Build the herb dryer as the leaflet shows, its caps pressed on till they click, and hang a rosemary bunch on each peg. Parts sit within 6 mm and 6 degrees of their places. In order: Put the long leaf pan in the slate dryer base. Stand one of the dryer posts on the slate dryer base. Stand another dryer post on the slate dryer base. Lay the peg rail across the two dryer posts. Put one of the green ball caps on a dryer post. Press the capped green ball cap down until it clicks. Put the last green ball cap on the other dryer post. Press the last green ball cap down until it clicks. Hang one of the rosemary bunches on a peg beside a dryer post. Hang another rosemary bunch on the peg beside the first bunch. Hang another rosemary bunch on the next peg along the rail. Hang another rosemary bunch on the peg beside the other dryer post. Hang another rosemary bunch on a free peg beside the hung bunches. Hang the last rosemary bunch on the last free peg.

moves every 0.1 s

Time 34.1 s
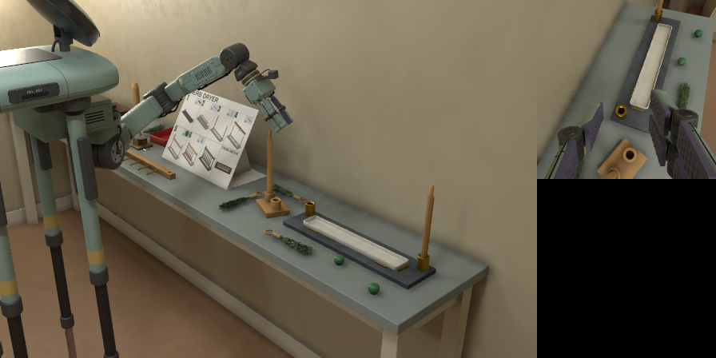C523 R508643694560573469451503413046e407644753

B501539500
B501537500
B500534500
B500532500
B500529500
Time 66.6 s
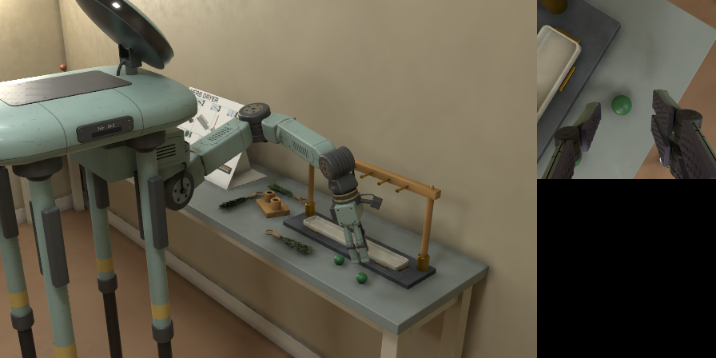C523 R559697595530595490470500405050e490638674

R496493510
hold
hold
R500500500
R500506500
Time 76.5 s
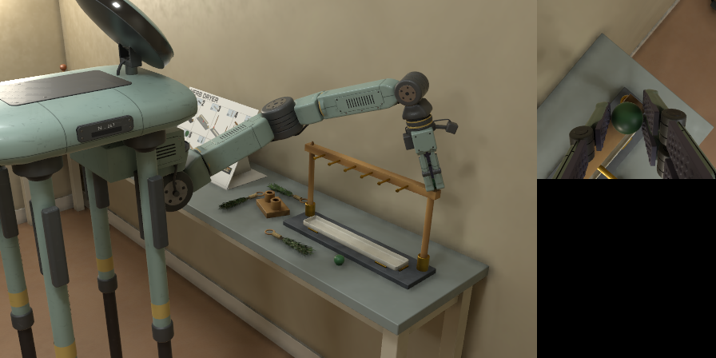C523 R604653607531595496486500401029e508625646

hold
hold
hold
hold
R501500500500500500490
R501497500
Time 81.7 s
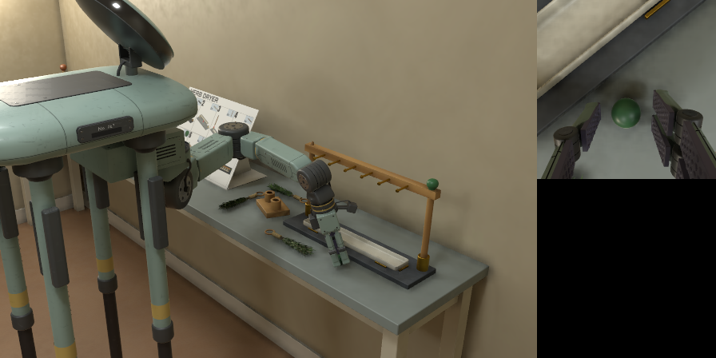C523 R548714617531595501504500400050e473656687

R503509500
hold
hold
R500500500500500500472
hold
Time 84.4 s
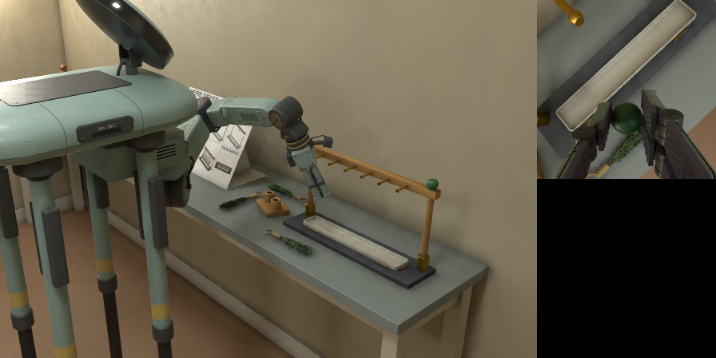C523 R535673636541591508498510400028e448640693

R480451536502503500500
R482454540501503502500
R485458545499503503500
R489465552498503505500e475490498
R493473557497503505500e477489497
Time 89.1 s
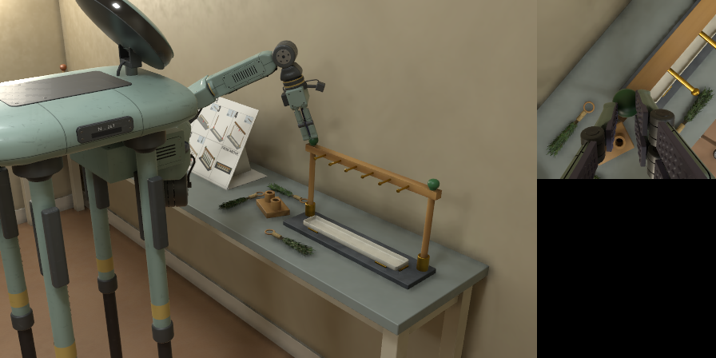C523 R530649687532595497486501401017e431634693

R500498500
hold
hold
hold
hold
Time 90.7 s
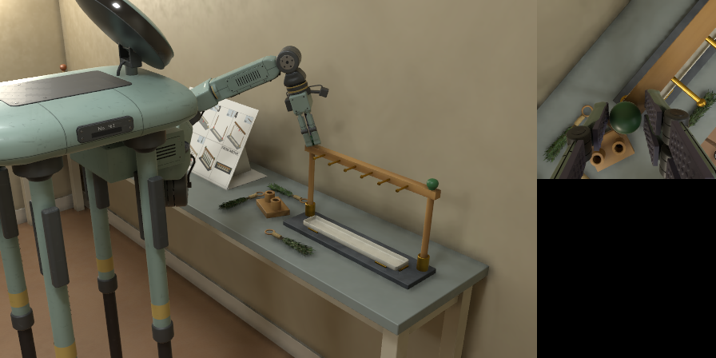C523 R532653686531595497486501401034e432635693

hold
hold
hold
hold
R500500500500500500491
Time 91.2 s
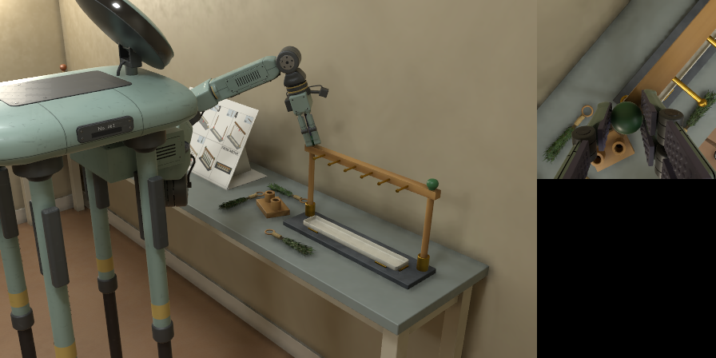C523 R532653686531595497486501401028e432635693

R500498500
R500495500
R500494500
hold
hold
hold
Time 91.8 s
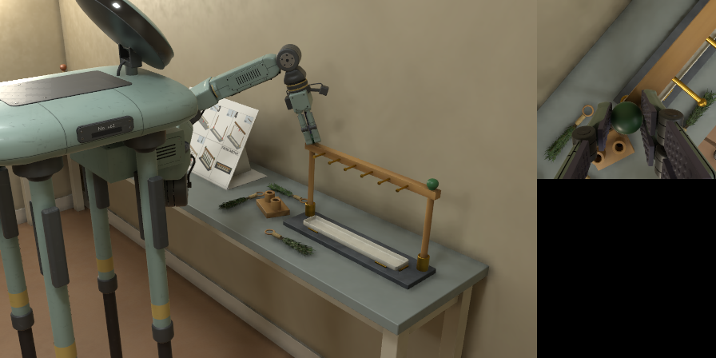C523 R532652686531595497486501401028e433634693

R500502500
R500505500
R500505500
R500502500501500500514
hold
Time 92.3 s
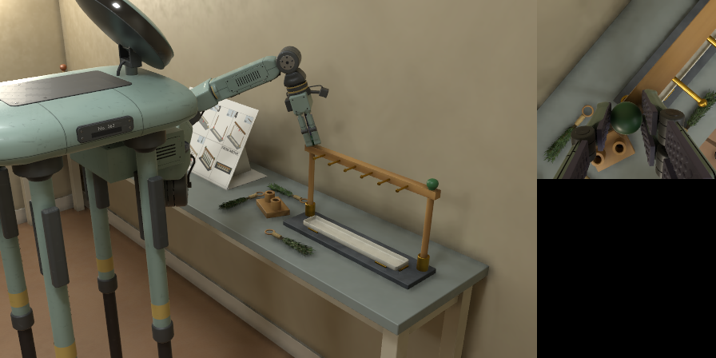C523 R532653686531595497486502401032e432635693

hold
hold
R499498500
R496488500
R493478500
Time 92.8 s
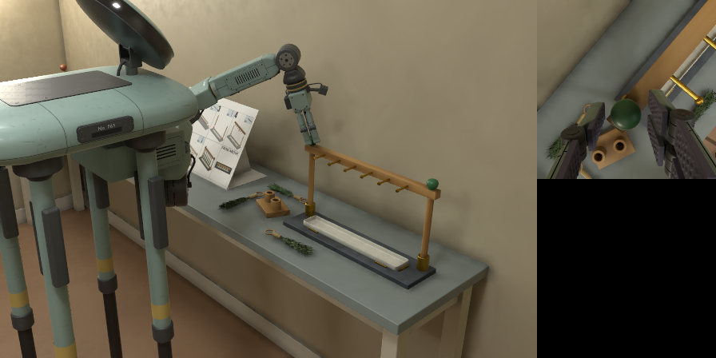C523 R531650686531595498486502401042e432634693

R490476499500497499500
R488480498500493499497
R485491494499485498500
R483501490499478497496
R483509488498474495500e472500497
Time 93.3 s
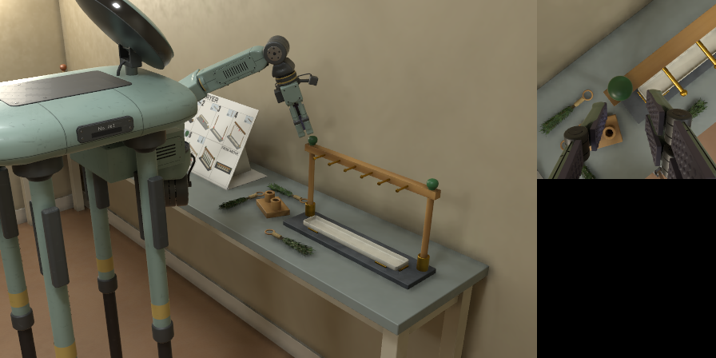C523 R524645683535594505511501401038e425629691

R483514487497472494500e472502497
R484517487496471494500e473501496
R485518487496471494497e475500495
R485519487495471494500e476499494
R486520488493472493500
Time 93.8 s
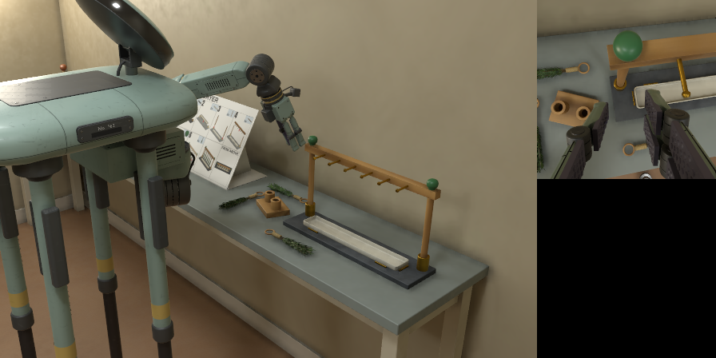C523 R516654677539590518558491419035e411629689

R486522489491471493500
R486525490490471494497
R487526491489473496500
R488526490487473496500
R488527491485473497500
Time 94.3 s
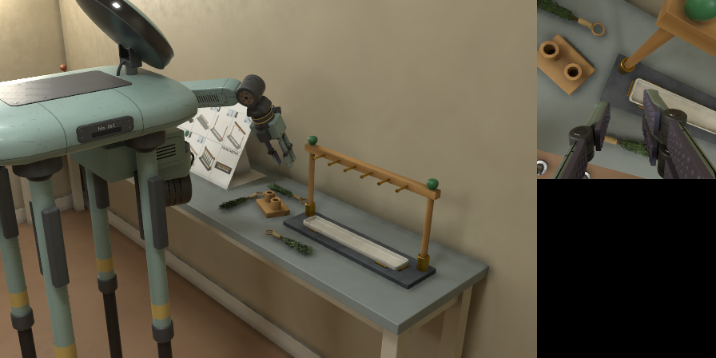C523 R510667671538590520587472460032e402630686

R488527491485474498500
R488528492484475499500
R488528491483475499500
R487528492482475500500
R488527492482475501500
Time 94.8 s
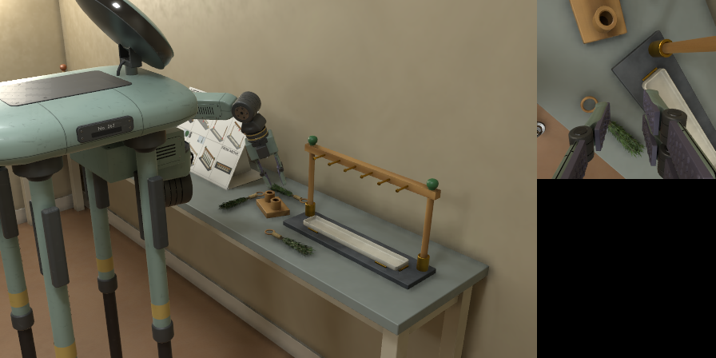C523 R503681667533594509593466511032e397634685

R488526492481476501500
R488525491481477502500
R488525492480478503500e488520499
R489525492480478503500e488523499
R490523493482480503500e487519497
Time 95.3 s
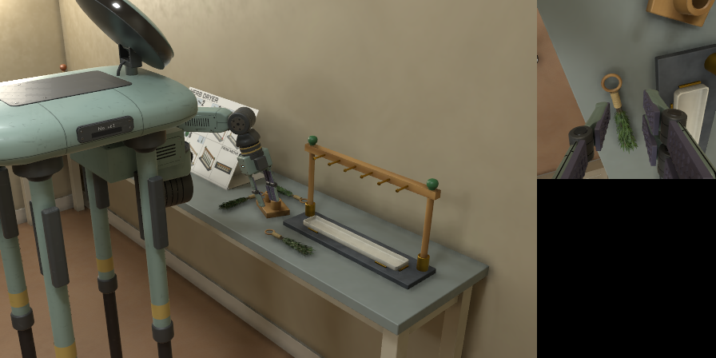C523 R498694663530595488580482557032e391643684

R490519493484483504500e490515497
R494511496490490502500e492509497
R498504498e498505499
hold
hold
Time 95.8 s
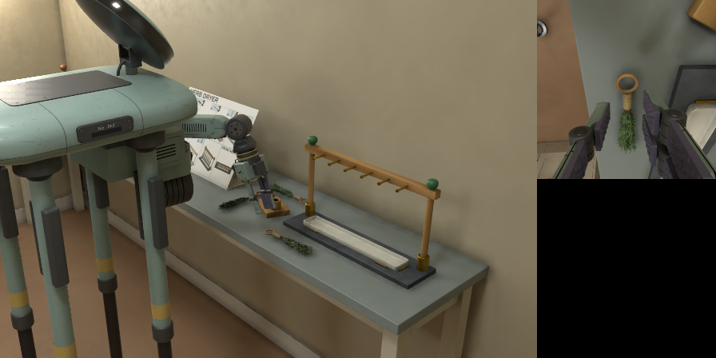C523 R495699661529594481573491568032e388647683

R507509494500500501500
R514518488
R517523485
R516524486
R513523488
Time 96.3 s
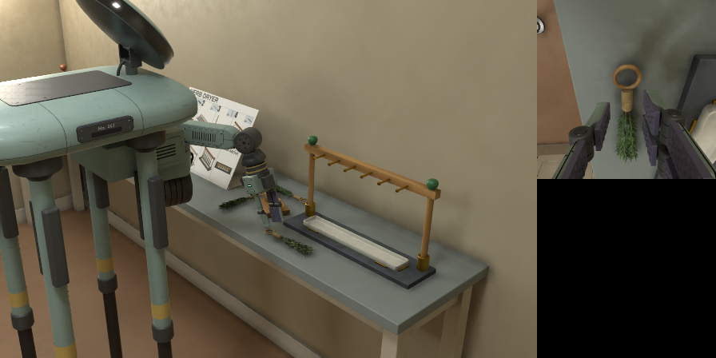C523 R502708655528594480573492568032e396648687

R510521491
R508518494
R506516496
R503509498
hold
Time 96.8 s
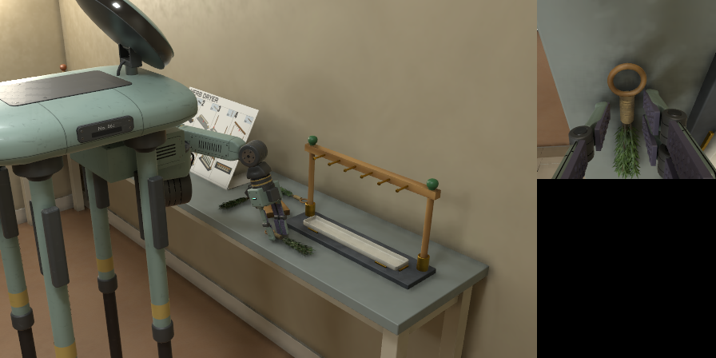C523 R505716653529594481573492568032e401652690

hold
R500500500500500500478
hold
hold
hold
hold
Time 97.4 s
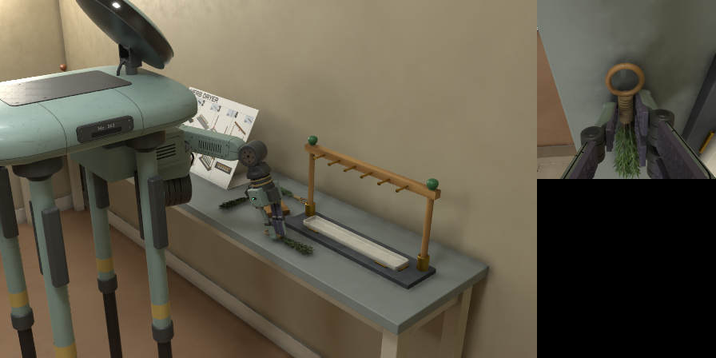C523 R505716653529594481573492568014e401652690

hold
hold
R500500500500500500496
R500500500500500500505
hold
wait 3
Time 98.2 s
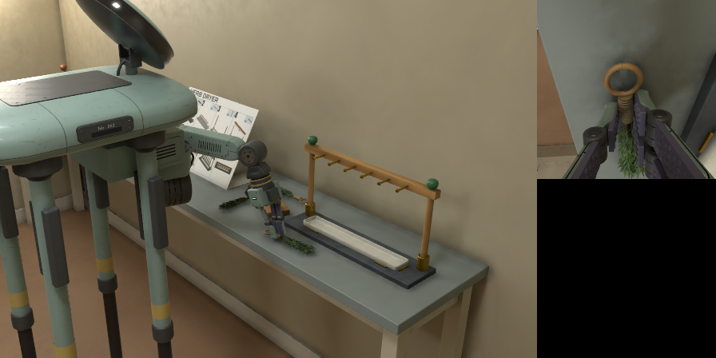C523 R505716653529594480572492568014e401652690

R500487500
R500475499
R503471497501501500500
R509475493502504499500
R521480485506509498500
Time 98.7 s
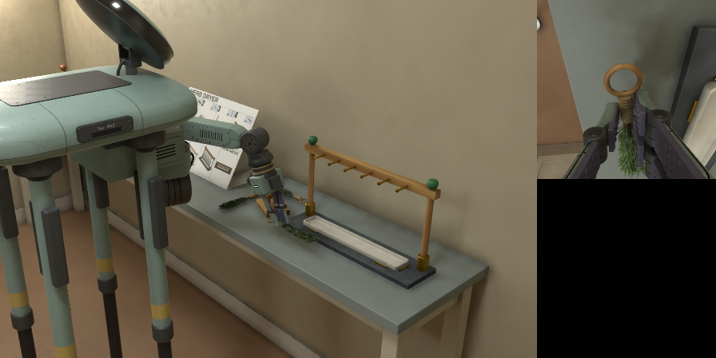C523 R508704651529594482575490565014e403646690

R532483475511513496500
R543484467514517495500e567476509
R548485462516520495500e577474504
R551487460517521495500e583472495
R551488459518520495500e583471485
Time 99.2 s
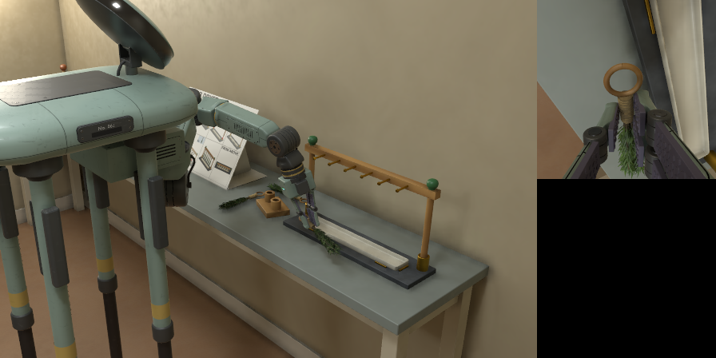C523 R531697633532595498590470532014e438633693

R551488459518520495500e582486481
R551487458519520495500e581497476
R550487459519519496500e577505472
R549487459519519496500e571501463
R549486458519519496500e566503458
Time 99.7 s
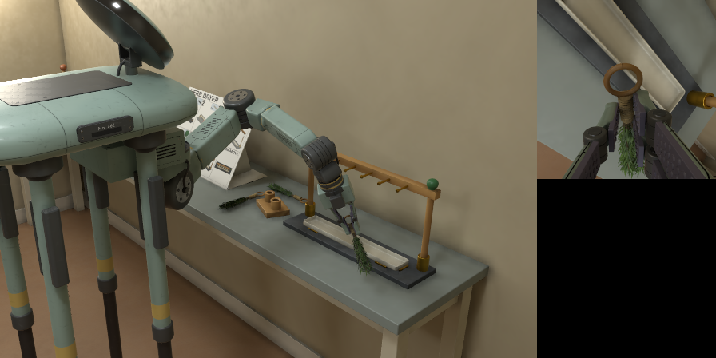C523 R555691614539591515592461492014e479629679

R549485458520517495500e559501453
R549484457521517495500e555505449
R548485458521516495500e547500445
R548484457522516495500
R548484456522515494500
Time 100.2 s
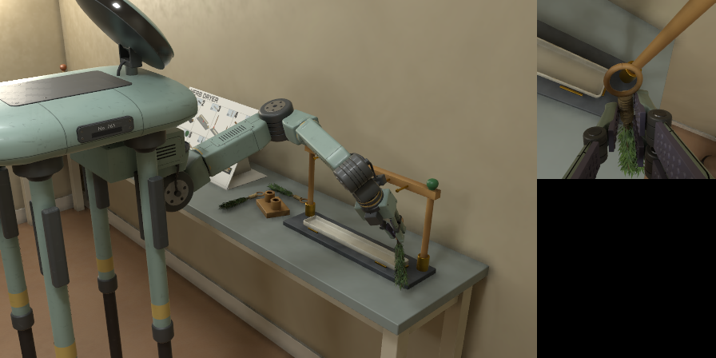C523 R582682589554577534579467449014e506629651

R547484456523514494500
R547485456523514494500
R548485456524513494500
R547486456524512494500
R546487456524511494500
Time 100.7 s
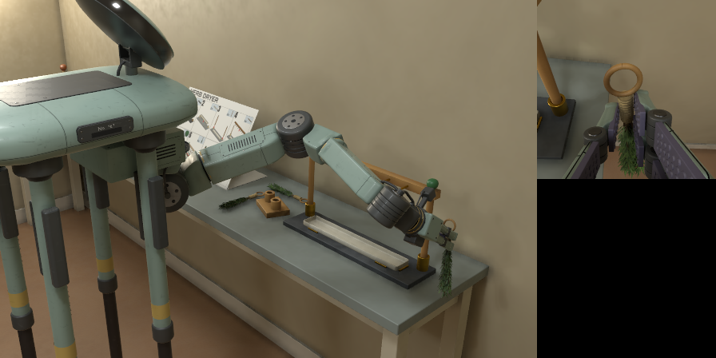C523 R606674566569554548563488423014e518627617

R545488455524511494500
R538491462521509494500
R530493470517507495500
R518497484510504497500
hold
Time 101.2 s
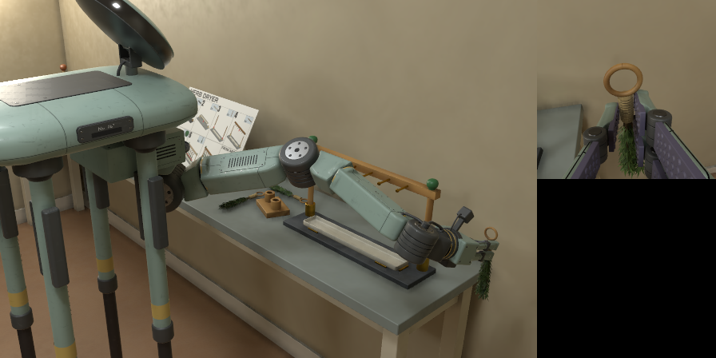C523 R621670549578535553554507416014e520635589

hold
hold
hold
hold
B500501500
B500505500
